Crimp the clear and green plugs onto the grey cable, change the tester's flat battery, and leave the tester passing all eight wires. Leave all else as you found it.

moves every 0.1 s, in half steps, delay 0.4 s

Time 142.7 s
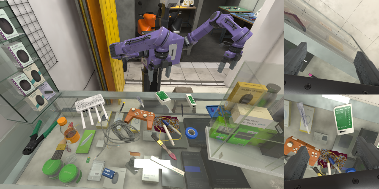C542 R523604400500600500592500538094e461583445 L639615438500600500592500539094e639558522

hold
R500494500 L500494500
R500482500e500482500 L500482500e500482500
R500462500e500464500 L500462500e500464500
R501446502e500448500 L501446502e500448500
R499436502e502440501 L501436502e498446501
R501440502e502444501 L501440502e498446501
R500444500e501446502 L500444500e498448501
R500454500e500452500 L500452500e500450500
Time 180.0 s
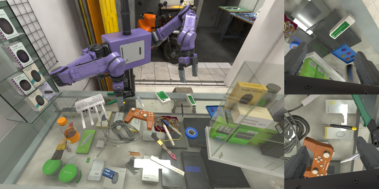C542 R470623376500600501488499599094e392596394 L567608402520594472582500558094e574545499

R487522390498508501500
R488522391498508501500
R488524391498508501500
R488524391498510501500
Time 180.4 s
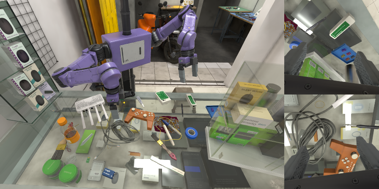C542 R467624356500600501494499600094e396597392 L567608402520594472581500558094e574545499

R489522397496510501500e567510488
R494516429
R497510466
hold
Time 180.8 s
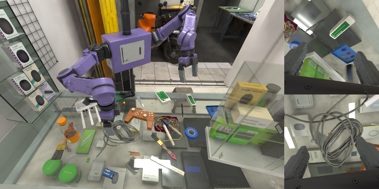C542 R465628336500600502499498600094e404597390 L567608402520594472581500558094e574545499

hold
hold
R501518498500500500460
R501536496500500500460
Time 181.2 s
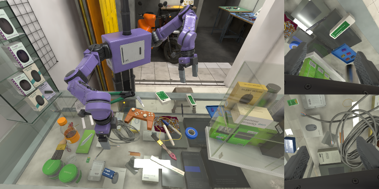C542 R464631325500600500503500600094e413598388 L567608402520594472581500558094e574545499

R499550496500500500460
R497552497500500500460
R497550497500500500465
R499550498e499526504
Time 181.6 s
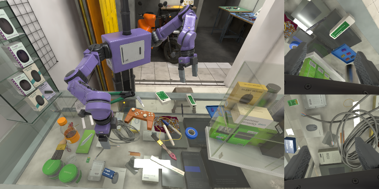C542 R463632325500600500503500600073e413598388 L567608402520594472582500558094e574545499

R499548498e499526504
R502546499e499524504
R499536498
R500524500
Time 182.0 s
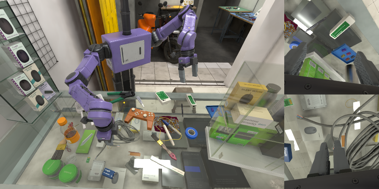C542 R463642324500600500503500600014e413601389 L567608402520594472582500558094e574545499

R500516500
R501514502
hold
R500514500
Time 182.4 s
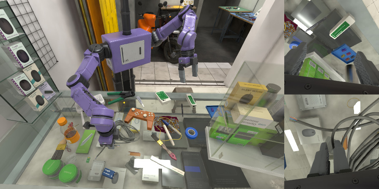C542 R463649323500600500503500600014e413606389 L567608402520594472581500558094e574545499

hold
hold
R500506500
R500502500
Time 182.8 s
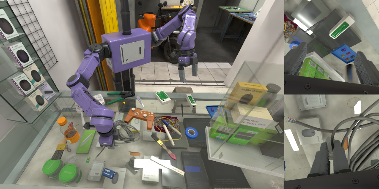C542 R463650324500600500503500600013e413606389 L567608403520594472582500558094e574545499

R499500502
R500502506
hold
R501506504
R500510500
R499512498
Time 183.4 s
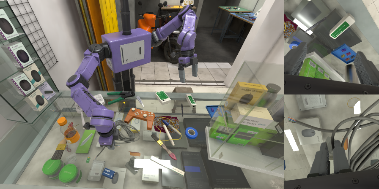C542 R463650324500600500503500600013e412606389 L567608402520594472582500558094e574545499

R499514498
hold
hold
hold
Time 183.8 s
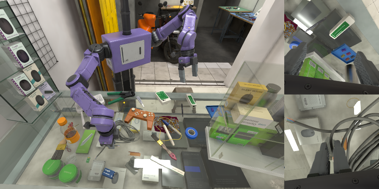C542 R463650324500600500503500600013e412606389 L567608403520594472581500558094e574545499

R500504500
R500496500
R498494499
R493494496
hold
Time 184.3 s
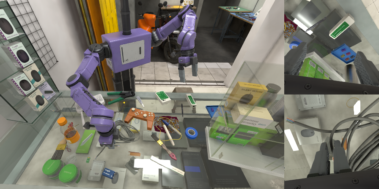C542 R463650324500600500503500600013e412606389 L567608403520594472582500558094e574545499

R496498499
R498504501
R499510498
R499514498
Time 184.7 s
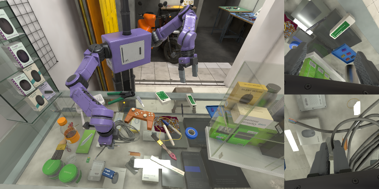C542 R463649324500600500503500600014e412605389 L567608402520594472582500558094e574545499

R500514500e502512501
hold
hold
hold
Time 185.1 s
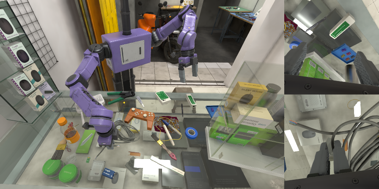C542 R462650323500600500503500600014e411605389 L567608402520594472582500558094e574545499

R501506502500500500487
hold
R500506500
hold
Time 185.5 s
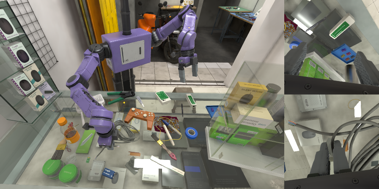C542 R462651323500600500503500600013e412607390 L567608403520594472582500558094e574545499

hold
hold
R500498500
R500492500
R501488498500504500500
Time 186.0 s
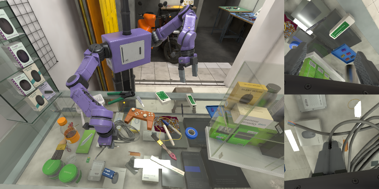C542 R462651324500600500503500600004e411607390 L567608403520594472582500558094e574545499

R501486498500510500500
R501488498500516500500
R501492498500522500500
R503494495500528500500
R502496493500534500500
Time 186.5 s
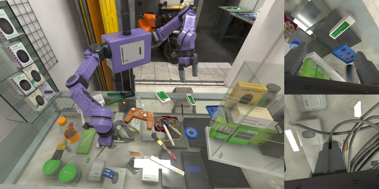C542 R462650323500600500504500600004e412606389 L567608402520594472581500558094e574545499

R502496491500538500500
R502496491502542499500e516498498
R502496491502540499500
R502498493501536502500
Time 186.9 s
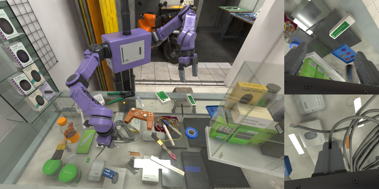C542 R463648323500600500519500598004e413604389 L567608402520594472581500558094e574545499

R502500493501530502500
R502498493500530500500
R502498493500530500500
R503498495500530500500
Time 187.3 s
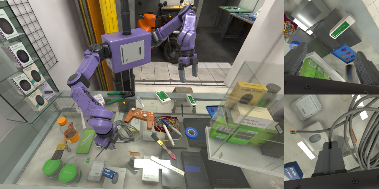C542 R463648321500600501540499592004e415604389 L567608402520594472581500558094e574545499

R503500495500530500500
R503498495500530500500
R503500495500530500500
R501500496500530500500
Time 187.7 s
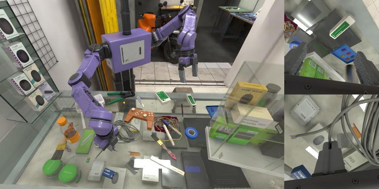C542 R463647320500600501557499582004e417602388 L567608402520594472582500558094e574545499

R501500496500530500500e508502500
R501500498500530500500
R503500497501532502500
R503500497501532502500
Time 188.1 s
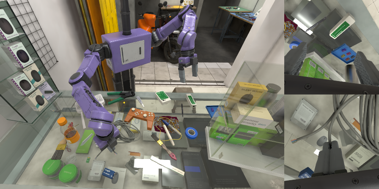C542 R464647319500600501571499570004e418601388 L567608402520594472581500558094e574545499

R503500495500532500500
R501500496500532500500
R501500496500532500500
R503500497500534500500
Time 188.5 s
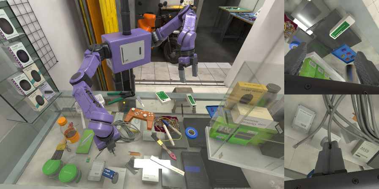C542 R464648318500600502584499555004e419601388 L567608402520594472582500558094e574545499

R503502497500536500500
R503502497502538499500e513504501
R503502497502540499500
R503504497500542500500
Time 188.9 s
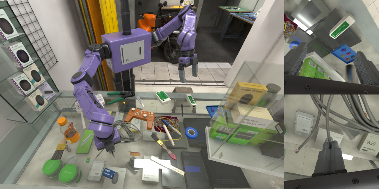C542 R464648317500600502593500537004e421600388 L567608402520594472581500558094e574545499

R503504497501540502500
R503504497501536502500
R503502497500532500500
R501504498500528500500
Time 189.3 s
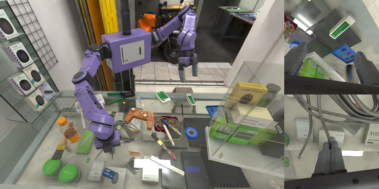C542 R465648317501600503599499514004e423600388 L567608402520594472582500558094e574545499

R501504498500522500500
R500504500500518500500
R502504499500512500500
R500504500500508500500
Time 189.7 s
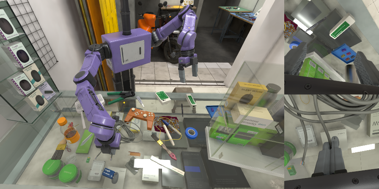C542 R466649316500600503600500491004e425599388 L567608402520594472581500558094e574545499

R500508500
R500510500
hold
R500504500
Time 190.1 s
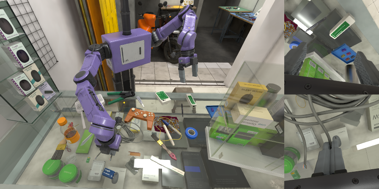C542 R466649316500600503598500478004e425599388 L567608402520594472582500558094e574545499

hold
hold
R500504500500500500512
hold
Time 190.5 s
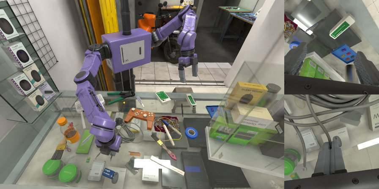C542 R466651316501600503597500477004e425599388 L567608402520594472582500558094e574545499

hold
hold
hold
hold
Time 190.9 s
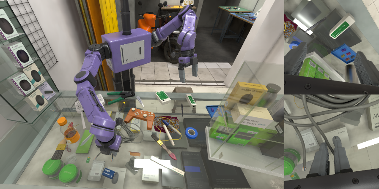C542 R466651316501600502597500477016e425600388 L567608403520594472581500558094e574545499

R498478501
R496454501502500499540
R487438497502500499540
R474444496500500500540e491482498
R457456493500500500540
R442468491500500500533
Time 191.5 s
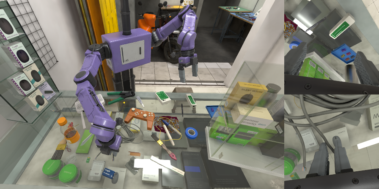C542 R466650316500600502597500477016e425599388 L567608402520594472581500558094e574545499

R430476487
R430482487500498500500
R432488487498492501500
R435492488498482501500
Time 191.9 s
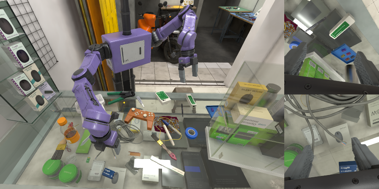C542 R462640315501600503597500477091e423596388 L567608403520594472582500558094e574545499

R439500489496472501500
R446504490496466501500e470512504 Le500498500
R463506493496474501500
hold
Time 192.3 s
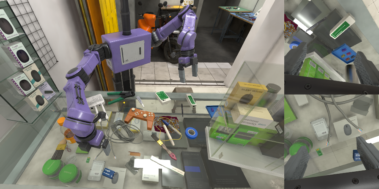C542 R450637313501600502598500478094e416594388 L567608402520594472582500558094e574545499

hold
hold
hold
hold
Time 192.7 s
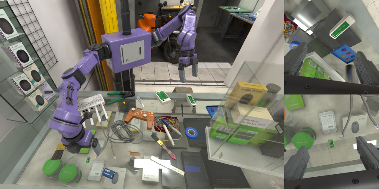C542 R440637311500600500600500496094e411595388 L567608402520594472581500558094e574545499

R500516500500502500460
R502534499500502500460
R502548501500502500460
R502548501500502500466
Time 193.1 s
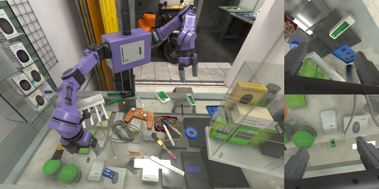C542 R440637311500600500600500497094e410596389 L567608402520594472581500558094e574545499

R501546502
R500540500
R500534500
R500526500
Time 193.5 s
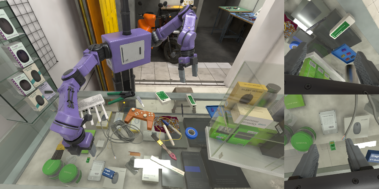C542 R440643311500600500600500496039e410598389 L567608402520594472582500558094e574545499

R500516500
R500506500
hold
hold
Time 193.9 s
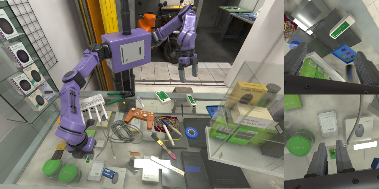C542 R440650311500600500600500496020e410600389 L567608402520594472582500558094e574545499

R500506500500500500480
hold
hold
hold
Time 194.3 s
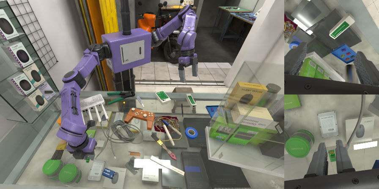C542 R440651311500600500600500496020e410600389 L567608403520594472581500558094e574545499

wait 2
R516470521500492500500e479502506
R534436541498484501500
R552414565496476499500
R563418581496474499500
R571432591498472499500
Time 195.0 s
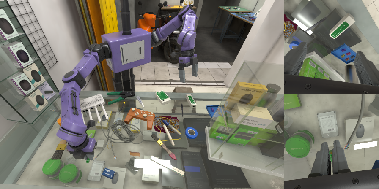C542 R440651311500600500600500496011e410600389 L567608403520594472582500558094e574545499

R574442594498474501500e479486506
R576450594498474501500e488488503
R577454596498476499500e494490502
R577454597498476499500e505484497
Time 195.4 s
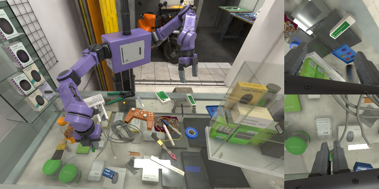C542 R449637322500600496599500510011e400597391 L567608402520594472582500558094e574545499

R578456599499478498500e511482495
R580458599499478498500e520482491
R582462598498478499500e525478493
R582462598498478499500e533476491
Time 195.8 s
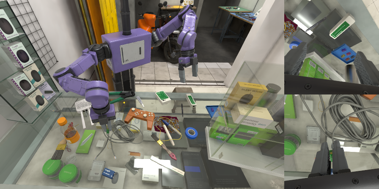C542 R461630337501600494597500524011e398596392 L567608402520594472581500558094e574545499

R580464599498478499500e541478489
R580464601498478499500e547476490
R580466601498476499500e553476490
R580470601498476499500e562474492
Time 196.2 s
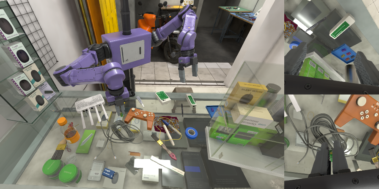C542 R477621357503600493592500539011e402592390 L567608402520594472581500558094e574545499

R582470598497474497500e563476494
R582470598497472497500e569478496
R579472595497470497500e574480499
R568476585497474497500e565484502
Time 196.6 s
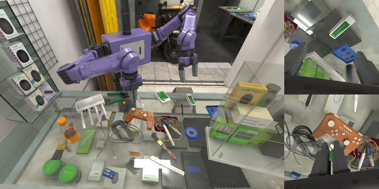C542 R490616372504600491587501549011e409588389 L567608402520594472581500558094e574545499

R555480568499480496500e555484504
R534490543499488496500e534492503
Re517498502
hold
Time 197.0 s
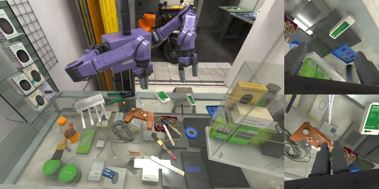C542 R506610392508599490576501565011e425583388 L567608402520594472581500558094e574545499

hold
hold
hold
Re491472504
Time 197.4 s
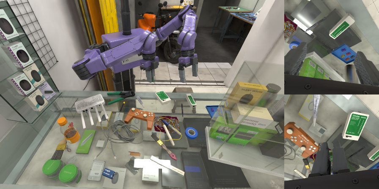C542 R512608399510599490571500570011e429582389 L567608403520594472581500558094e574545499

Re480446509
Re475424517
R498498501e477420523
Re479418528
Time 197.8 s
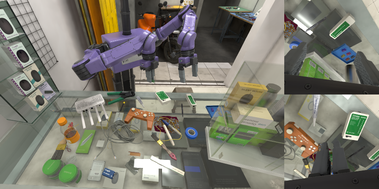C542 R512608399510599490571500570011e429582389 L567608402520594472582500558094e574545499

Re484418533
Re487418538
Re493418543
Re497420550
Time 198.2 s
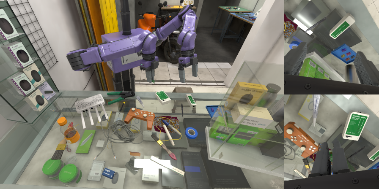C542 R512608399510599490571500570011e424567393 L567608402520594472581500558094e574545499

Re500424554
Re503444543
hold
hold
